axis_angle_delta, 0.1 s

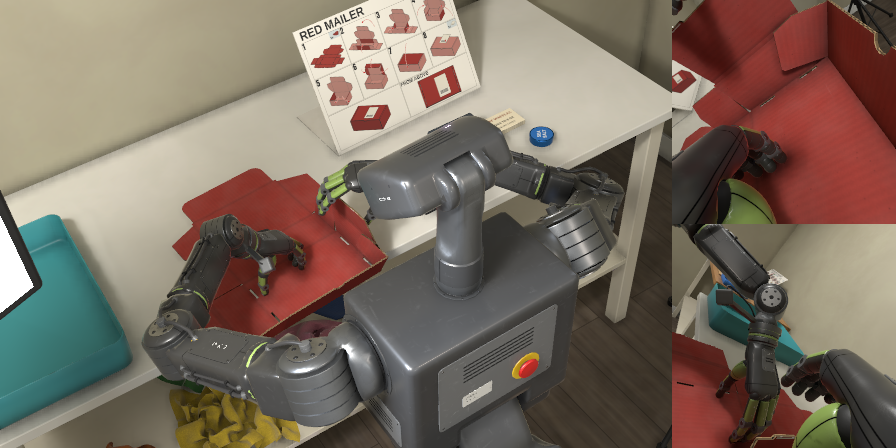R 499 -90 157, 21 44 -87, 39 78 49, 80, tips 13 0 125, 21 95 125, 4 94 126, -12 95 122, -28 96 107. L 552 43 17, 2 0 -100, -22 98 -1, 78, tips 15 0 125, 21 -94 125, 4 -93 126, -12 -95 122, -28 -95 106. Base. Camera -656 511 1391, 64 -32 -69, -52 -85 -9

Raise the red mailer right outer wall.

right position: -0.2 1.5 0.1; rotation: -0.36 0.19 0.91 2.7; gripper: 7.8; thumb: 0.1 0.2 0.0; index: 0.0 0.1 0.0; middle: 0.0 0.0 0.0; ring: 0.0 0.0 0.0; little: 0.0 0.0 0.0
left position: -0.3 0.3 -1.2; rotation: 0.80 0.59 -0.06 1.2; gripper: 7.8; thumb: 0.0 -0.2 0.1; index: 0.0 0.0 0.0; middle: 0.1 -0.1 0.1; ring: 0.0 -0.1 0.0; little: 0.0 -0.1 0.0
base: 0.0 0.0 0.0
